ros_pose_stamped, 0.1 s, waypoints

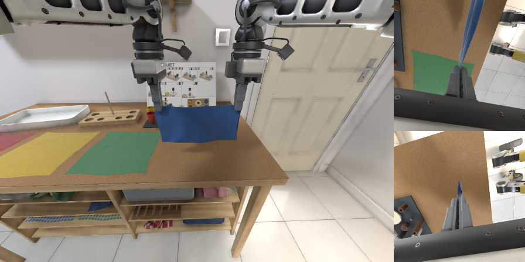R 475 -173 190, 0 0 -100, -99 10 0, 2. L 498 55 189, -1 0 -100, -100 10 1, 2. Base. Head -7 31. Camera 129 -11 325, 85 -10 -52, -12 -99 0
right_pose: {position: {x: 0.4745, y: -0.1726, z: 0.1895}, orientation: {x: 0.671, y: -0.742, z: 0.000, w: 0.001}}
right_gripper: {position: 0.0023}
left_pose: {position: {x: 0.4983, y: 0.0551, z: 0.1887}, orientation: {x: 0.671, y: -0.741, z: -0.002, w: 0.001}}
left_gripper: {position: 0.0024}
base: {forward: 0.0000, left: 0.0000, turn_left: 0.000}
head: {pan: -0.121, tilt: 0.550}

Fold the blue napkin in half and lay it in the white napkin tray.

right_pose: {position: {x: 0.4752, y: -0.1728, z: 0.1893}, orientation: {x: 0.667, y: -0.745, z: 0.001, w: 0.000}}
right_gripper: {position: 0.0051}
left_pose: {position: {x: 0.4988, y: 0.0551, z: 0.1886}, orientation: {x: 0.669, y: -0.743, z: 0.000, w: 0.001}}
left_gripper: {position: 0.0057}
base: {forward: 0.0043, left: 0.0001, turn_left: 0.075}
head: {pan: -0.111, tilt: 0.553}
